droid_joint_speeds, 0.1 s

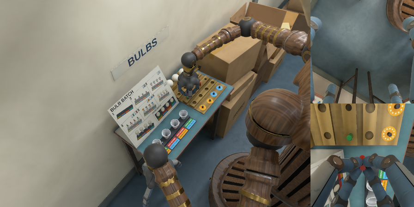R joints 30 76 -96 108 74 -89 -58, 600 -24 129, 0 0 -100, -72 69 0, 10, tips 0 -13 179, 15 0 179, 0 17 178, -15 0 178. L joints -66 -66 102 139 82 -116 111, 318 538 261, 0 0 -100, 0 -100 0, 195, tips 0 110 179, 110 0 179, 0 -110 179, -110 0 179. Torso joints 356. Base. Camera 52 723 1219, 48 -40 -78, -74 -66 -11

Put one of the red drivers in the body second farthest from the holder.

[-0.51, -0.03, 0.11, -0.22, 0.00, -0.05, 0.27, 1.00, 0.000, 0.000, 0.000, 0.000, 0.000, 0.000, 0.000, 0.000, 0.000, 0.000, 0.000, 0.000, 0.00, 0.00, 0.00, 0.00, 0.00, 0.00, 0.00, 0.00, 0.000, 0.000, 0.000, 0.000, 0.000, 0.000, 0.000, 0.000, 0.000, 0.000, 0.000, 0.000, 0.001, 0.000, 0.000, 0.00]
